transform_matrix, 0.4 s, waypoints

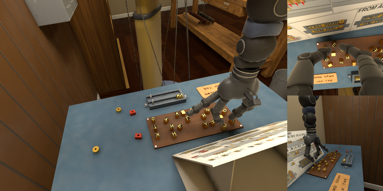R 448 -756 75, 0 0 -100, -91 -41 1, 73, tips 0 -22 177, 15 21 178, -15 125 157. Base. Camera 354 -1179 528, -34 65 -68, 92 38 -10
matrix: 0.407 -0.914 -0.004 0.448 -0.914 -0.407 -0.004 -0.756 0.002 0.006 -1.000 0.075; gripper: 0.073; thumb: 0.000 -0.022 0.177; index: 0.015 0.021 0.178; middle: -0.015 0.125 0.157
base: 0.000 0.000 0.000

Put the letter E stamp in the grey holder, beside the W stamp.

matrix: 0.776 -0.631 0.000 0.444 -0.631 -0.776 0.001 -0.755 -0.001 -0.001 -1.000 0.066; middle: -0.015 0.127 0.155
